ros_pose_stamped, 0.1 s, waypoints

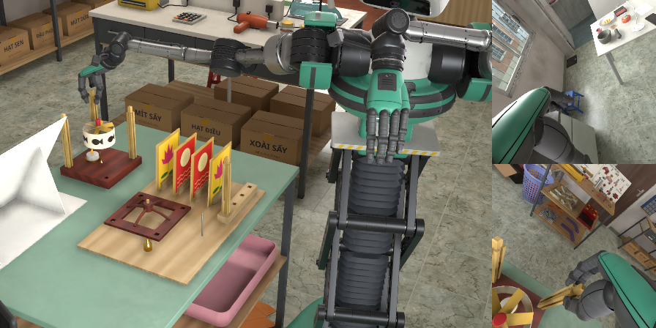R -202 -883 198, 3 -2 -100, -30 -95 1, 14, tips 15 32 125, 24 60 126, 6 61 126, -10 43 56, -22 42 51. L 488 -92 483, 0 0 -100, -100 0 0, 96, tips 15 12 123, 21 -106 124, 4 -106 125, -13 -107 122, -28 -104 102. Base. Camera 1599 -229 1056, -86 -8 -50, -11 99 3
right_pose: {position: {x: -0.2023, y: -0.8831, z: 0.1980}, orientation: {x: 0.988, y: -0.154, z: 0.014, w: 0.007}}
right_gripper: {position: 0.0137}
right_thumb: {thumb_x: 0.0149, thumb_y: 0.0319, thumb_z: 0.1247}
right_index: {index_x: 0.0237, index_y: 0.0603, index_z: 0.1257}
right_middle: {middle_x: 0.0060, middle_y: 0.0610, middle_z: 0.1256}
right_ring: {ring_x: -0.0100, ring_y: 0.0434, ring_z: 0.0557}
right_little: {little_x: -0.0219, little_y: 0.0419, little_z: 0.0506}
left_pose: {position: {x: 0.4882, y: -0.0918, z: 0.4827}, orientation: {x: 0.707, y: -0.707, z: -0.001, w: 0.002}}
left_gripper: {position: 0.0960}
left_thumb: {thumb_x: 0.0150, thumb_y: 0.0120, thumb_z: 0.1231}
left_index: {index_x: 0.0211, index_y: -0.1057, index_z: 0.1242}
left_middle: {middle_x: 0.0039, middle_y: -0.1062, middle_z: 0.1253}
left_ring: {ring_x: -0.0126, ring_y: -0.1069, ring_z: 0.1215}
left_little: {little_x: -0.0282, little_y: -0.1044, little_z: 0.1022}
base: {forward: 0.0000, left: 0.0000, turn_left: 0.000}

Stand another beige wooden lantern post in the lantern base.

right_pose: {position: {x: -0.2025, y: -0.8832, z: 0.1967}, orientation: {x: 0.988, y: -0.154, z: 0.010, w: 0.008}}
right_gripper: {position: 0.0007}
right_thumb: {thumb_x: 0.0172, thumb_y: 0.0409, thumb_z: 0.1223}
right_index: {index_x: 0.0225, index_y: 0.0543, index_z: 0.1236}
right_middle: {middle_x: 0.0058, middle_y: 0.0584, middle_z: 0.1239}
right_ring: {ring_x: -0.0101, ring_y: 0.0437, ring_z: 0.0555}
right_little: {little_x: -0.0215, little_y: 0.0419, little_z: 0.0506}
left_pose: {position: {x: 0.4885, y: -0.0917, z: 0.4830}, orientation: {x: 0.707, y: -0.707, z: 0.000, w: 0.000}}
base: {forward: 0.0007, left: -0.0004, turn_left: 0.000}
